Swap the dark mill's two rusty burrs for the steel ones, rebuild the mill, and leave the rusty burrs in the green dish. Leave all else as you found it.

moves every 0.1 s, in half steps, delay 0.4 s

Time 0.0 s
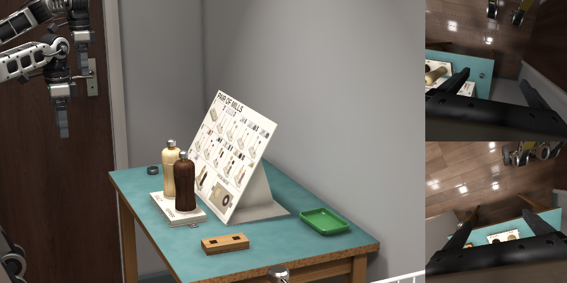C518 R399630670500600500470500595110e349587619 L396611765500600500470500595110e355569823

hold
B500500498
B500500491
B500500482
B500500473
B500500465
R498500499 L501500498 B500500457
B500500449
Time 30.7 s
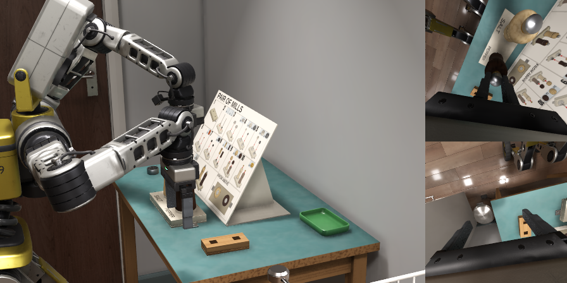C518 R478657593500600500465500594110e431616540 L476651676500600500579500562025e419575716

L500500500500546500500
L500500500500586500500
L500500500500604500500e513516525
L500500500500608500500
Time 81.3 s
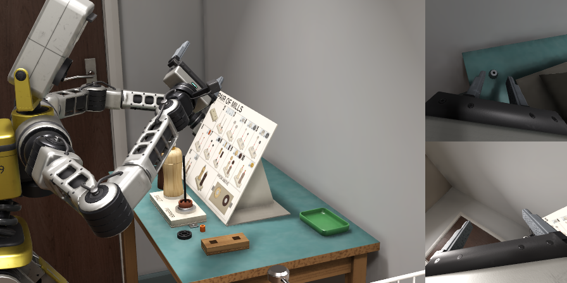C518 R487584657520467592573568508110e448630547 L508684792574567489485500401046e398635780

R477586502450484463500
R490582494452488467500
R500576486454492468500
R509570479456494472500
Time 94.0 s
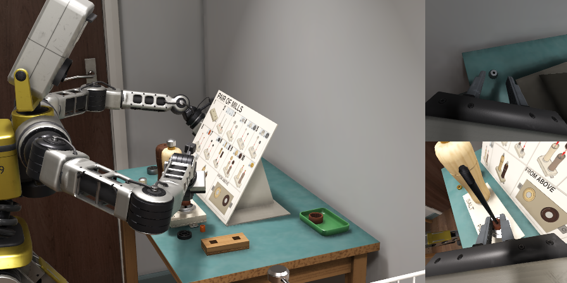C518 R476679678498567574600501502018e465640566 L508684792574567489485500401046e398635780

R500412500e507462507
R500412500e508460510
R504416498
R522426488500504500500
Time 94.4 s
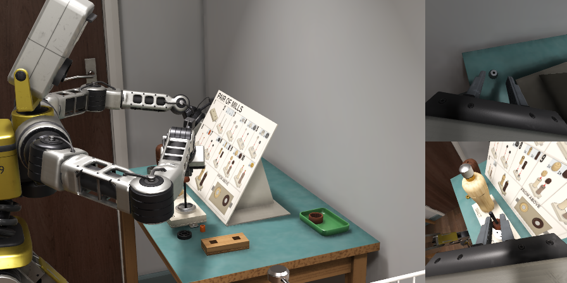C518 R476659678498567574600500502018e467632567 L508684792574567489485500401046e398635780

R542438475500510500500
R571462460500518500500
R593488451500524500500
R603514454500526500500
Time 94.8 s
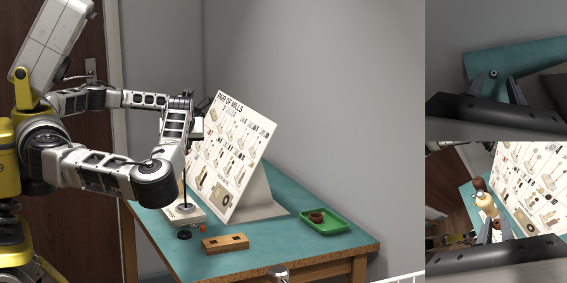C518 R477642678498567574600500502018e468626568 L508684792574567489485500401046e399635780

R605530463501528498500
R603544473501528498500
R601552479500528500500
R599558483500528500500
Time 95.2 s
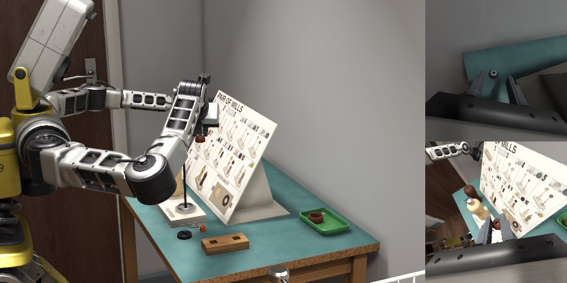C518 R494634668509567574599501488018e466624565 L508684791574567489485500401046e399635780

R599558483500526500500e510512514
R598560485500526500500
R600558486499526497500
R598560485499526497500
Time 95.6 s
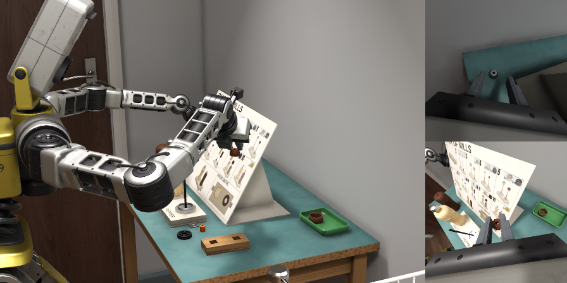C518 R516644662524567571595501468018e466628566 L508684792574567489485500401046e399635780

R598558485501526498500
R598558485500526500500
R597560486498526499500
R592560486499526497500
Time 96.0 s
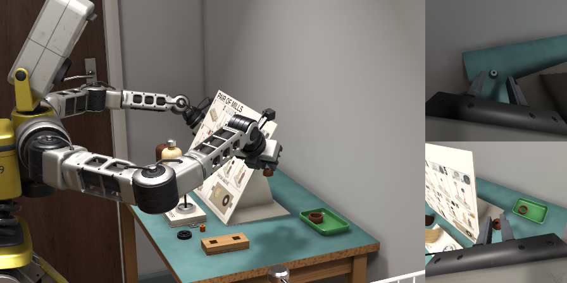C518 R535655659535567566588501452018e469631570 L508684792574567489485500401046e398635780

R582560486501524498500
R556556491500516500500
R527548498500508500500
R509528501
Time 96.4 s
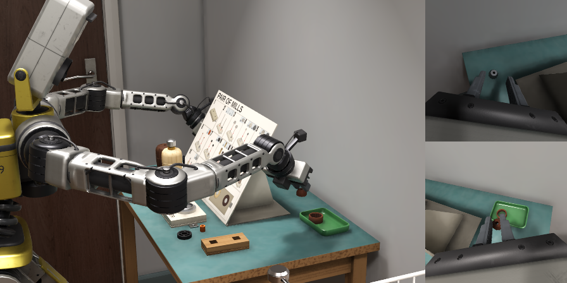C518 R556668655547567558577501436018e474635580 L508684792574567489485500401046e398635780

hold
hold
hold
R503520499
